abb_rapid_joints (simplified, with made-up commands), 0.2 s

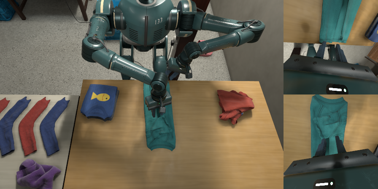R joints 109 2 -106 75 -84 72 -127, 535 56 87, 30 4 -95, 32 -95 6, 31. L joints 115 60 -106 137 -76 62 -105, 326 124 87, 10 -39 -92, 0 -92 39, 32. Torso joints 256. Base. Camera 804 -35 859, -43 2 -90, 1 100 2
T_ROB_R: MoveAbsJ [108.8,2.3,-106.1,75.2,-83.8,72.4,-126.9], v10, fine, tool0;
T_ROB_R: g_MoveTo 30.5;
T_ROB_L: MoveAbsJ [115.1,60.0,-105.9,136.8,-76.5,61.9,-104.8], v10, fine, tool0;
T_ROB_L: g_MoveTo 31.6;
Set_torso [255.5];
Set_base [0.0,0.0,0.0];

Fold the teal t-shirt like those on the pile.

T_ROB_R: MoveAbsJ [110.1,6.4,-105.8,82.1,-83.4,72.2,-121.1], v150, fine, tool0;
T_ROB_R: g_MoveTo 28.5;
T_ROB_L: MoveAbsJ [116.5,60.4,-105.9,138.2,-78.3,64.0,-103.6], v50, fine, tool0;
